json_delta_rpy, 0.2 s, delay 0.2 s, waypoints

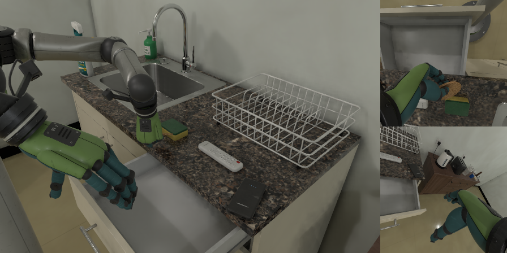R 536 -310 409, 0 0 -100, 100 9 0, 96, tips 15 -12 123, 21 106 124, 4 106 125, -13 107 122, -28 104 102. L 529 136 221, 6 78 -62, 4 62 79, 2, tips 15 -39 124, 23 -56 125, 6 -56 125, -10 -40 60, -21 -40 54. Camera 715 -627 738, -7 84 -53, 100 8 0

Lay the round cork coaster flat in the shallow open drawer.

{"right": {"position": {"x": 0.0, "y": 0.7, "z": -0.1}}, "left": {"position": {"x": -0.8, "y": -4.1, "z": 8.0}, "rotation": {"roll": -0.3, "pitch": 0.1, "yaw": 0.2}, "grip": 0.00, "thumb": {"thumb_x": 0.4, "thumb_y": -9.1, "thumb_z": -3.0}, "index": {"index_x": -0.6, "index_y": 3.8, "index_z": -1.9}, "middle": {"middle_x": 0.5, "middle_y": 3.7, "middle_z": -1.7}, "ring": {"ring_x": -0.5, "ring_y": -1.4, "ring_z": -3.2}, "little": {"little_x": -0.2, "little_y": -1.7, "little_z": -3.5}}}
